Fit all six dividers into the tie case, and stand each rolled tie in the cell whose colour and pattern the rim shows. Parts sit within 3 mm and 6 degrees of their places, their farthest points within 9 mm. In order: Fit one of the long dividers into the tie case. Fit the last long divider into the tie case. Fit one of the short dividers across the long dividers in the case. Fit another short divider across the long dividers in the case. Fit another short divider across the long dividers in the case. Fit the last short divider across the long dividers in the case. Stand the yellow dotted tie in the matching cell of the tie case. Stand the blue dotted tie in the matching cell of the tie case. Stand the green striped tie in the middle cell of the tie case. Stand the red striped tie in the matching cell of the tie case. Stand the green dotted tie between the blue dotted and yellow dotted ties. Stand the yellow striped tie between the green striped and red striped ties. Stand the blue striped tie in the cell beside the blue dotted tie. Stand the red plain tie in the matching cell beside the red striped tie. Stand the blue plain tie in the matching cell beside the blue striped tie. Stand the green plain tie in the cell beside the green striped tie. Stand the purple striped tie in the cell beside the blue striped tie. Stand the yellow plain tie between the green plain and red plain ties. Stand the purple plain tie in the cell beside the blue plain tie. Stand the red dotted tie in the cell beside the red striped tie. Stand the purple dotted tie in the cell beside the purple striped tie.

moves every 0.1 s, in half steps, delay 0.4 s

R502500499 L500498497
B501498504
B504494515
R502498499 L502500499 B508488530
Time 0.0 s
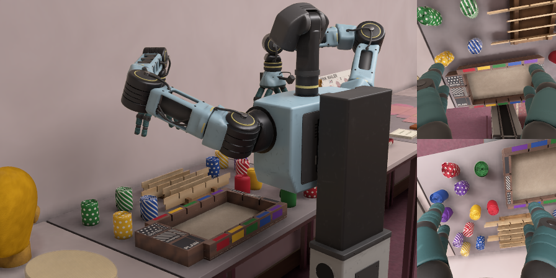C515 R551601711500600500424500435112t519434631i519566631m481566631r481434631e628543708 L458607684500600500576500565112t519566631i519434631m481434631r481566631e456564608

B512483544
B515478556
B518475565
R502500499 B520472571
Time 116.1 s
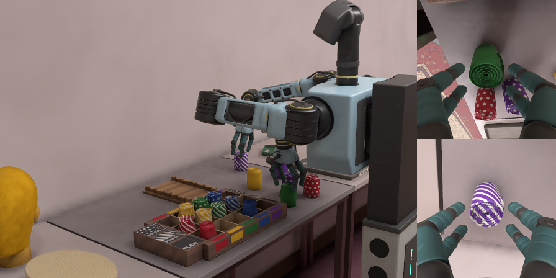C515 R530661801483598508460500408058t519463631i519537631m481537631r481463631e611590766 L565662702514598513432500573058t519537632i519463631m481462631r481538631e504584648

Rt500505500i500495500m500495500r500505500 Lt500494500i500505500m500505500r500495500
Rt500506500i500494500m500495500r500505500 Lt500494500i500505500m500506500r500494500
Rt500506500i500494500m500495500r500505500 Lt500494500i500506500m500506500r500494500
Rt500506500i500494500m500495500r500505500 Lt500494500i500506500m500506500r500494500
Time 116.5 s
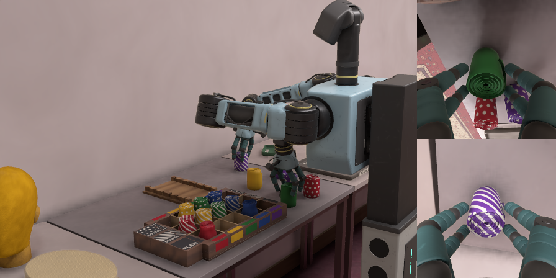C515 R530665801483598508460500408047t519469631i519532631m481532631r481468631e610591766 L565666702514598513433500574048t519532632i519468631m481467631r481533631e505586649

Rt500506500i500494500m500495500r500505500 Lt500493499i500506499m500506499r500494499
R506498498t500506500i500493500m500494500r500506500 L504498499t500493499i500506499m500506499r500494499
R506484498t500507499i500493499 L503484500t500493499i500506499m500506499r500494499
R506464498t500507499i500493499m500494499r500506499 L503464500t500494500m500506500r500494500
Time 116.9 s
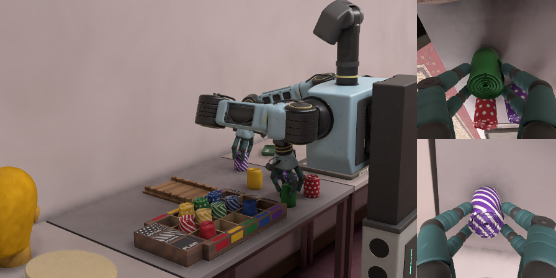C515 R530665801483598508460500408037t519474632i519528632m481527631r481473631e610591766 L565666702514598513433500574038t519526632i519472631m481473632r481527632e505586648

R506438498t500507499i500492499m500493499r500506499 L503440500t500494500i500506500
R506424498t500507499r500506499 L504426499t500494500m500506500r500495500
R506438498t500502500i500492499r500506500e482472493 L504440499t500493499m500507499r500494499e489478479
Ri500497499m500494500 L504464499t500492499i500507499m500507499r500493499e493482485
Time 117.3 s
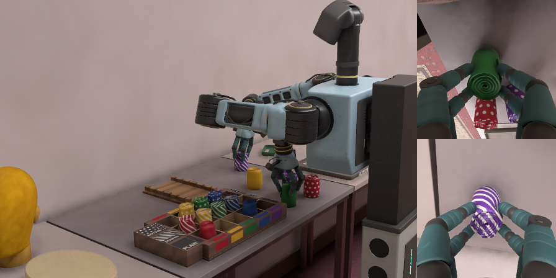C515 R530665801483598508460500408029t519479632i519524632m481524632r481477632e610591766 L565665702514598513433500574029t519521631i519475631m481477631r481523631e504586648

R504486499m500494500r500506500 Lt500497499i500508499m500507499r500493499e492496486
Rm500493499r500507499 Li500505499m500507499r500493499
Rt500502499m500492499r500508499 Li500502499m500507499r500493499
Rm500492499r500508499 Li500502499m500508499r500493499
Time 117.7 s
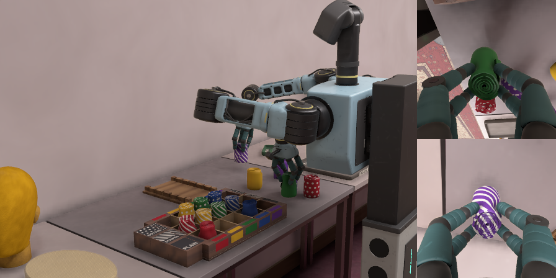C515 R530655801483598508460500408022t519483632i519521632m481521632r481480631e612586767 L565655702514598513432500574024t519517632i519477632m481480632r481520632e504581647

Rm500497499r500508499 Lm500503499r500493499
Rt500506498i500493498m500492497r500507497 Lt500495498i500508498m500507497r500494498
R508498497i500492497r500508496 Lt500494498i500509498m500508497r500493497
Rm500491497 Lt500494498m500509497r500493497
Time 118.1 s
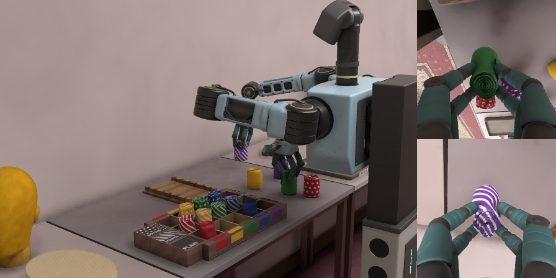C515 R530653801483598508460500408024t519482632i519522632m481519632r481482632e612585767 L564653702514598513433500574023t519517632i519478632m481482632r481517632e504580646

Ri500493498r500507497
hold
Li500507498
hold
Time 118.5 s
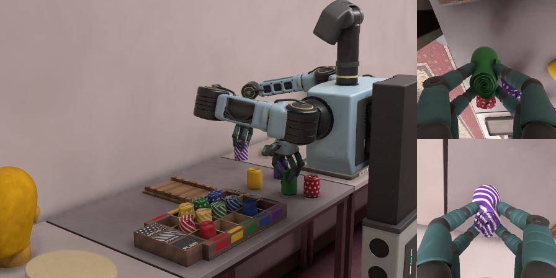C515 R530653801483598508460500408021t519483631i519521632m481518632r481484632e612585767 L564653702514598513433500574021t519515632i519478632m481483632r481516632e504580646

hold
R505470484501496502500 L495484491500506500500
R504442466501490502500 L487466480500516500500
R502430428500478500500 L468454459500532500500
R500440389500466500500 L454454440500546500500
R500464359500456500500 L439462424500556500500
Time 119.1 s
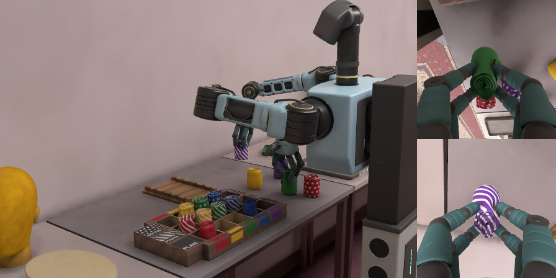C515 R530653801483598508460500408020t519484631i519520631m481518632r481484631e613585767 L564653702514598513433500574019t519515631i519479632m481483632r481515632e504580646

R500486346500452500500 L433470416498562501500
R501500340499448498500 L427474412498566501500
R500506339497448500500e470492490 L427478412498570501500
R500506336497448500500 L428480409498570501500
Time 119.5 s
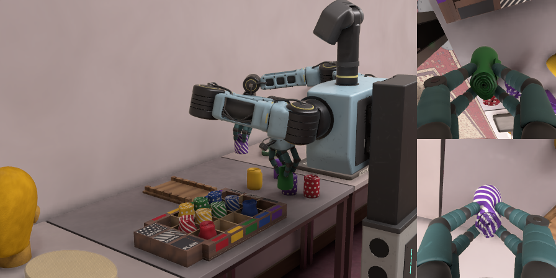C515 R530643792482598507469501405020t519484631i519520631m481518632r481484631e617580768 L560647697516598511444500583019t519515631i519479632m481483632r481515632e500578639

R500508336497448500500 L428480409498570501500e494506374
R500508336499448498500 L428480409498570501500
R500508336499446498500 L428480409498570501500
R500508336497446500500 L428482409498570501500
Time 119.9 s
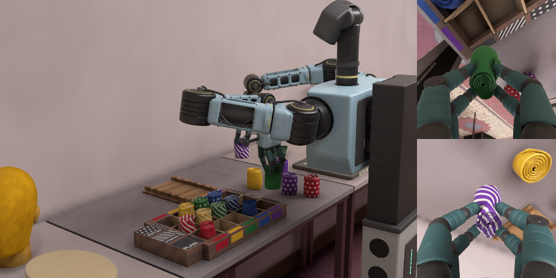C515 R529642767481598502496501400020t519484631i519520631m481518632r481484631e619578768 L548642683519598505476500597019t519515631i519479632m481483632r481515632e494578620

R500508336497448500500 L428488409498570501500
R500508336497448500500 L429502411498568501500
R498508337498448501500 L433520416497566502500
R498508337498448501500e400502436 L446548430497554502500
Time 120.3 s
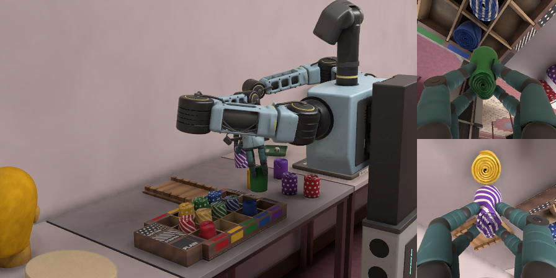C515 R528643740481598497524501403020t519484631i519520631m481518632r481484631e613577766 L536639668519598498514499599019t519515631i519479632m481483632r481515632e494578601

R499514342498450501500 L462574451497538502500
R500530356500454500500 L481590472498522501500
R501548376500460500500 L493592488e504524495
R502572418498472501500 L499584496
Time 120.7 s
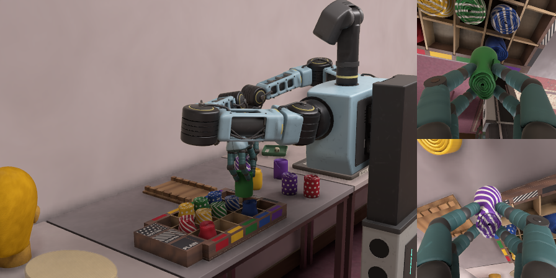C515 R527644714483598491551501414020t519484631i519520631m481518632r481484631e601577761 L523638654517598492550499587019t519515631i519479632m481483632r481515632e497582585

R503586458 L503574500
R505586486 L506560501
R504572499 L504546502
R506546501 L504530502
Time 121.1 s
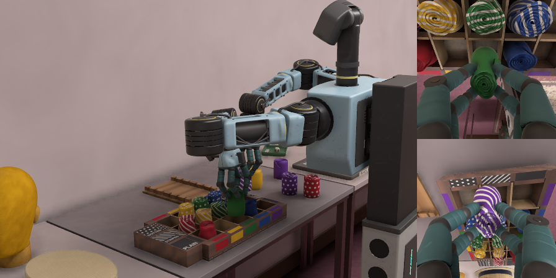C515 R526648689487598487572501431020t519484631i519520631m481518632r481484631e588577751 L518651647515598488564500577019t519515631i519479632m481483632r481515632e499587580

R503524500500500500500
R504508499
hold
hold
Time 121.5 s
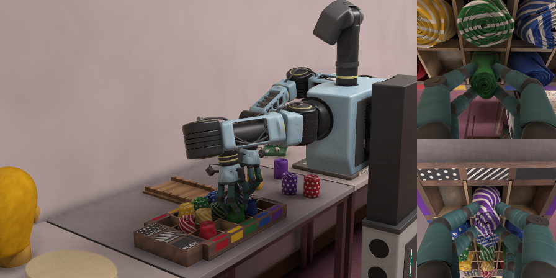C515 R526661684487598486577501436020t519484631i519520631m481518632r481484631e583584748 L518662647515598488564500576019t519515631i519479632m481483632r481515632e498589581

hold
Rt500504499
hold
R502502503
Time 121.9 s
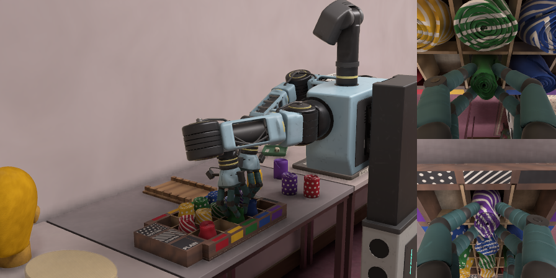C515 R526664684487598486577500436020t519484631i519520631m481517632r481484631e583586747 L518664647514598488564500577019t519515631i519479632m481483632r481515632e498590582

hold
hold
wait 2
Rt500501499i500497499m500495498r500504498 Lt500498499i500505498m500505498r500497498
R503498500t500491500i500506500m500506499r500492500 L504498499t500510501i500495500m500493500r500508500
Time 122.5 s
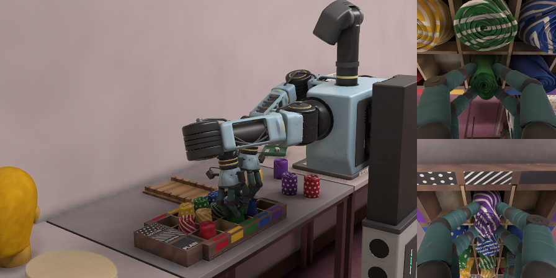C515 R525664684487598486577500436019t519484631i519520631m481517632r481484631e583586747 L518664647514598488564500577019t519515631i519479632m481483632r481515632e498590582

Rt500479500i500517500m500519499r500479500 Lt500522500i500483500m500480500r500521500
Rt500477500i500520500m500522499r500476500 Lt500524500i500480500m500477500r500524500
R506500501i500517500m500520500 Lt500519499i500483499m500481499r500520499
R506496501m500511500 L504494502t500509499i500491499r500511499
R506478501i500504500 L504478502
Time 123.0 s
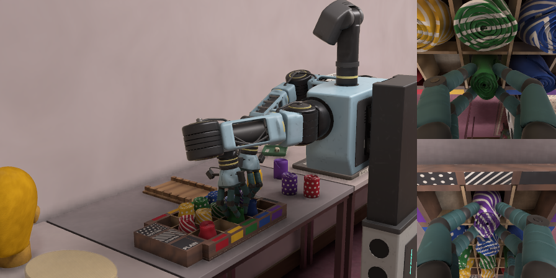C515 R525664684487598486577500436023t519482631i519521631m481519632r481483631e583586747 L518664647514598488564500577022t519517632i519479631m481482632r481517631e498590582

R506458505m500501500 L504456505500498500500
R514438522500502500500 L510438525500488500500
R525432549502502499500 L515432552500474500500
R542448584505504496500 L523450593500456500500
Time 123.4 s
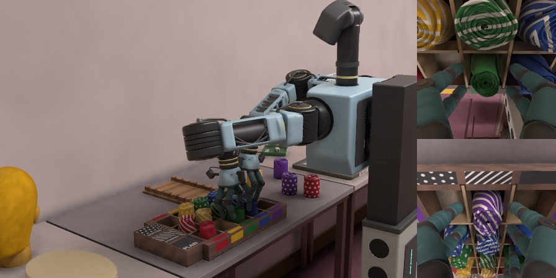C515 R525663684487598486577500436064t519460631i519540631m481540631r481461631e583586747 L518663647514598488564500577065t519541631i519460631m481461631r481540631e499590581

R555472617506504495500 L529474626499442498500e467486614
R564492635506506495500 L533494648499432498500
R568504644507506492500 L535504657500426500500
R569510646507506492500 L537508656501424502500
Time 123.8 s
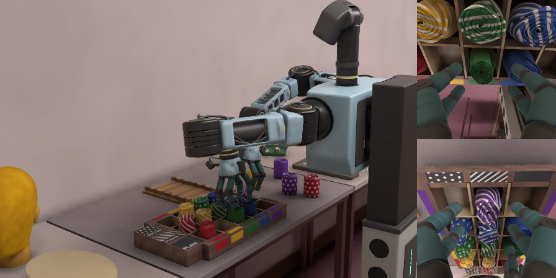C515 R527655687487598486576501435066t519459631i519541631m481541631r481459631e586581750 L518655650515598489560500580066t519541631i519459631m481459631r481541631e498587583

R571510645507506492500e589498540 L537510656503424500500
R571512645508506494500e588500533 L538512655503424500500
R571512648508506494500 L538512658503424500500
R571512648510506493500 L538512658503424500500
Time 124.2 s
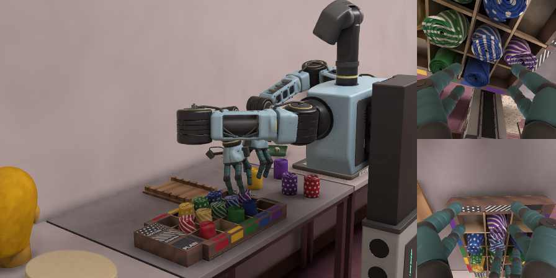C515 R536651706489599489574501433066t519459631i519541631m481541631r481459631e601579761 L523652672518598493529501596066t519541631i519459631m481459631r481541631e493585604

R572512649508506491500 L538512658503424500500
R571512648508506491500 L537512656503424500500
R570512643507506492500 L535512654504424502500
R566512636508506494500 L532512644504428502500
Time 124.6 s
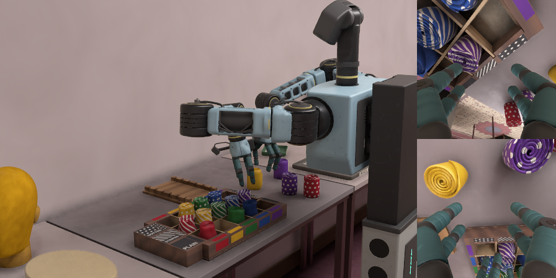C515 R546653729492599493572501431066t519459631i519541631m481541631r481459631e619579768 L528653697519598501488501599066t519541631i519459631m481459631r481541631e494586626

R562512624508506494500 L531512632504436502500
R553516605 L527510610501444502500
R542518584504504495500e507502500 L521508590501456502500
R529516554 L514506557501470502500
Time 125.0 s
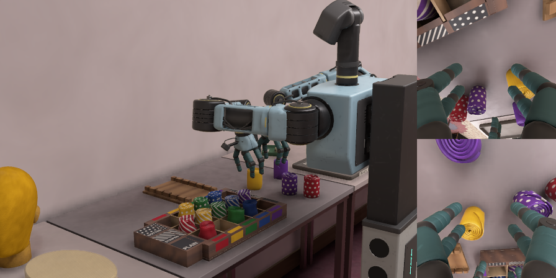C515 R557654753496600496570500429066t519459631i519541631m481541631r481459631e635581770 L534655722517598509448501586066t519541631i519459631m481459631r481541631e503588646

R516508528503502498500 L508504530
hold
L501502502
hold
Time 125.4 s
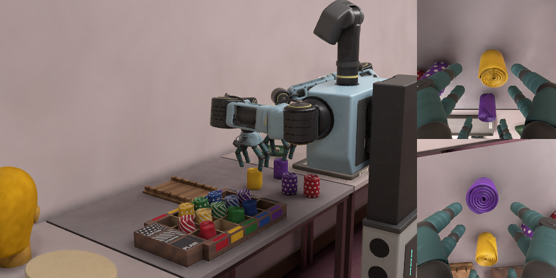C515 R565656771499600499568500427066t519459631i519541631m481541631r481459631e643583770 L539656742513598513423501564066t519541631i519459631m481459631r481541631e516590661

hold
hold
R506524498t500505500i500495500m500496500r500505500 L504526502501500502500t500495500i500505500m500505500r500495500
R506544495 L505548504
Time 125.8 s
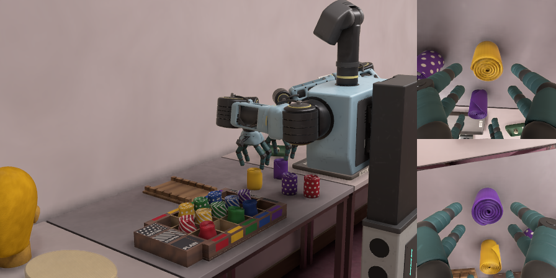C515 R567657774500600500568500426066t519459631i519541631m481541631r481459631e644583770 L539656746512598515419501559066t519541631i519459631m481459631r481541631e519591664

R506552495t500505500m500496500 L505556504t500495500i500505500m500505500r500495500
R506546498t500505500i500495500m500495500r500505500 L504548502t500495500i500505500m500505500r500495500
R506530498t500505500i500495500m500495500r500505500 L504530499t500495500i500505500m500505500r500495500
Rt500505500i500495500m500495500r500505500 L503516498t500495500i500505500m500505500r500495500
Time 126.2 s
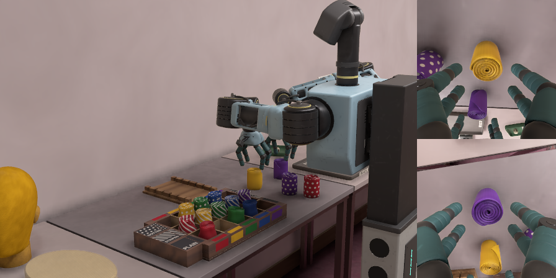C515 R567658774500600500568500426065t519460631i519540631m481541631r481459631e644583770 L539657746511598515419500559065t519541631i519459631m481459631r481541631e519591664

R504506499t500505500i500495500m500495500r500505500 Lt500495500i500505500m500505500r500495500
Rt500505500i500495500m500495500r500505500 Lt500495500i500505500m500505500r500495500
Rt500505500i500495500m500495500r500505500 Lt500495500i500505500m500505500r500495500
Rt500505500i500494500m500494500r500505500 Lt500495500i500505500m500505500r500495500
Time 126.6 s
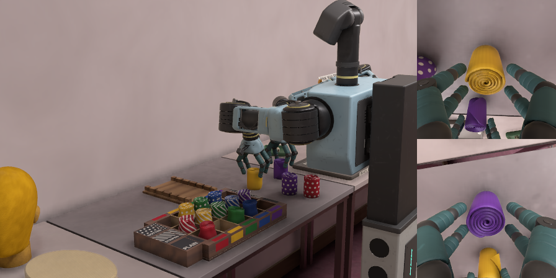C515 R567665774500600500568500426052t519466631i519534631m481535631r481465631e643585770 L539665747511598515419500559053t519534631i519465631m481465631r481535631e521595665

Rt500505500i500494500m500494500r500506500 Lt500495500i500505500m500505500r500495500
Rt500505500i500494500m500494500r500506500 Lt500495500i500505500m500505500r500495500
Rt500505500i500494500m500494500r500506500 Lt500495500i500505500m500505500r500495500
R504498499t500506499i500493499m500493499r500506499 L504498499t500495500i500505500m500505500r500495500
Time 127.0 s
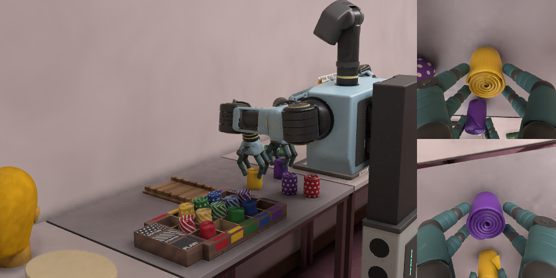C515 R567666774500600500568500426042t519472631i519530632m481530632r481470631e643585770 L539666747511598515419500559043t519529631i519470631m481470631r481530631e521595665

R506484501t500506499i500493499m500493499r500507499 L504484499t500494500i500506500m500506500r500495500
R506464501t500506499i500493499m500493499 L504464499t500494500m500506500r500494500
R504440502t500505500i500493499r500506499 L503438498t500494500i500506500m500506500r500494500e490470493
R504426499t500505500m500493499r500506499 L503424498t500493499i500507499m500507499r500494499e490462493
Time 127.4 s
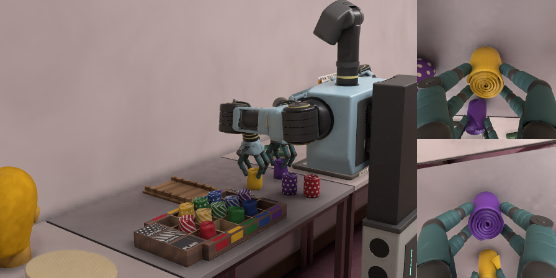C515 R567666774500600500568500426033t519476631i519525632m481526632r481475632e643585770 L539666747511598515419500559035t519524631i519473631m481474631r481526631e521595665

R503438498t500505500i500493500 L503438498t500492499i500507499m500507499r500493499e492470493
Rt500506499i500493499m500493499r500506499 L504464499t500492499i500508499m500507499r500493499e498484497
Rt500507499i500493499 L503486500t500498499i500505499m500507499
Rt500502500i500492499r500506500 Li500503499m500507499r500493499
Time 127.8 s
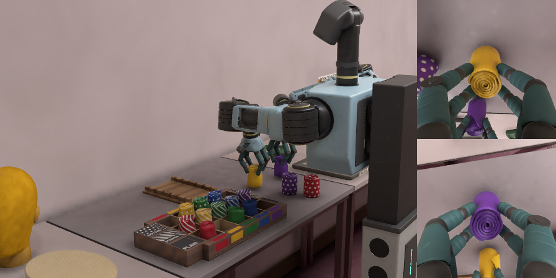C515 R568661774500600500567500426026t519480631i519522632m481522632r481478631e644584770 L539661747511598515419500559029t519520632i519475632m481478632r481522632e520593664

R504500502i500497499m500493500r500503500 Lm500508499r500493499
Rt500501499m500493499r500501499 Lm500508499r500493499
Rm500493499r500501499 Lm500504499r500497499
Rm500491499 Lt500495498i500508498m500508497r500492497
